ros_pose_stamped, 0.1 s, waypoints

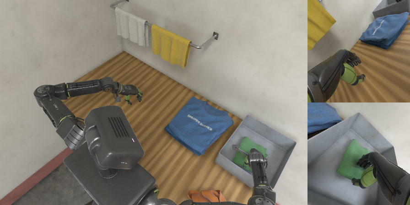R 617 -342 847, -3 1 -100, 100 1 -3, 48, tips 15 15 124, 21 78 126, 4 79 125, -13 79 121, -27 81 109. L 441 332 975, 13 -7 -99, -90 41 -14, 39, tips 15 -20 124, 21 -74 125, 4 -74 125, -12 -74 122, -28 -76 109. Base. Camera -86 -294 1924, 48 43 -76, 67 -74 0
right_pose: {position: {x: 0.6167, y: -0.3419, z: 0.8471}, orientation: {x: -0.702, y: -0.712, z: 0.005, w: 0.014}}
right_gripper: {position: 0.0479}
right_thumb: {thumb_x: 0.0151, thumb_y: 0.0154, thumb_z: 0.1243}
right_index: {index_x: 0.0211, index_y: 0.0782, index_z: 0.1256}
right_middle: {middle_x: 0.0036, middle_y: 0.0785, middle_z: 0.1253}
right_ring: {ring_x: -0.0126, ring_y: 0.0788, ring_z: 0.1214}
right_little: {little_x: -0.0275, little_y: 0.0812, little_z: 0.1095}
left_pose: {position: {x: 0.4407, y: 0.3317, z: 0.9751}, orientation: {x: -0.538, y: 0.840, z: -0.063, w: 0.035}}
left_gripper: {position: 0.0395}
left_thumb: {thumb_x: 0.0153, thumb_y: -0.0196, thumb_z: 0.1240}
left_index: {index_x: 0.0210, index_y: -0.0741, index_z: 0.1252}
left_middle: {middle_x: 0.0039, middle_y: -0.0740, middle_z: 0.1251}
left_ring: {ring_x: -0.0123, ring_y: -0.0741, ring_z: 0.1219}
left_little: {little_x: -0.0276, little_y: -0.0764, little_z: 0.1094}
base: {forward: 0.0000, left: 0.0000, turn_left: 0.000}

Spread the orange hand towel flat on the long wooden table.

right_pose: {position: {x: 0.6151, y: -0.3415, z: 0.8493}, orientation: {x: -0.701, y: -0.712, z: 0.017, w: 0.021}}
right_gripper: {position: 0.0522}
right_thumb: {thumb_x: 0.0150, thumb_y: 0.0136, thumb_z: 0.1243}
right_index: {index_x: 0.0211, index_y: 0.0798, index_z: 0.1255}
right_middle: {middle_x: 0.0036, middle_y: 0.0795, middle_z: 0.1253}
right_ring: {ring_x: -0.0126, ring_y: 0.0804, ring_z: 0.1214}
right_little: {little_x: -0.0275, little_y: 0.0826, little_z: 0.1094}
left_pose: {position: {x: 0.4402, y: 0.3324, z: 0.9750}, orientation: {x: -0.542, y: 0.837, z: -0.066, w: 0.037}}
left_gripper: {position: 0.0397}
left_thumb: {thumb_x: 0.0154, thumb_y: -0.0193, thumb_z: 0.1240}
left_index: {index_x: 0.0210, index_y: -0.0732, index_z: 0.1252}
left_middle: {middle_x: 0.0040, middle_y: -0.0735, middle_z: 0.1250}
left_ring: {ring_x: -0.0122, ring_y: -0.0733, ring_z: 0.1219}
left_little: {little_x: -0.0276, little_y: -0.0763, little_z: 0.1094}
base: {forward: 0.0002, left: -0.0003, turn_left: 0.000}
